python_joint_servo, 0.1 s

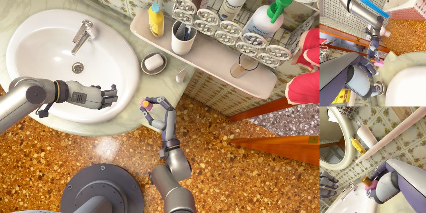R joints 18 44 125 -46 -66 68, 601 -210 118, 39 89 -22, 92 -38 8, 21, tips 15 33 136, 24 70 137, 5 71 138, -14 71 134. L joints -23 47 72 32 39 -113, 606 -66 182, 49 -19 -85, 23 97 -9, 34, tips 16 -26 137, 25 -77 138, 6 -77 138, -14 -78 134. Camera 483 -283 1039, 13 3 -99, 21 -98 0
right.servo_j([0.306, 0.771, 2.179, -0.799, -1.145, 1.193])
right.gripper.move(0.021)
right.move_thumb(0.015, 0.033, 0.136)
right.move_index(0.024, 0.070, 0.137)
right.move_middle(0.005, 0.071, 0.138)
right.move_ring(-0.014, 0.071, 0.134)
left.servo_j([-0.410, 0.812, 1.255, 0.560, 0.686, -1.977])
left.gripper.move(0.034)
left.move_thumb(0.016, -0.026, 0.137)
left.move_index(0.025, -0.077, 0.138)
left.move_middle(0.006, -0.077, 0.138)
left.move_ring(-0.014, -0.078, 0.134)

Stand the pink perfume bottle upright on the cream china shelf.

right.servo_j([0.362, 0.688, 2.174, -0.804, -1.113, 1.245])
right.gripper.move(0.006)
right.move_thumb(0.016, 0.061, 0.126)
right.move_index(0.023, 0.054, 0.131)
right.move_middle(0.005, 0.061, 0.134)
right.move_ring(-0.013, 0.066, 0.132)
left.servo_j([-0.407, 0.807, 1.257, 0.555, 0.690, -1.974])
left.move_thumb(0.017, -0.027, 0.137)
left.move_index(0.024, -0.077, 0.138)
left.move_middle(0.005, -0.077, 0.138)
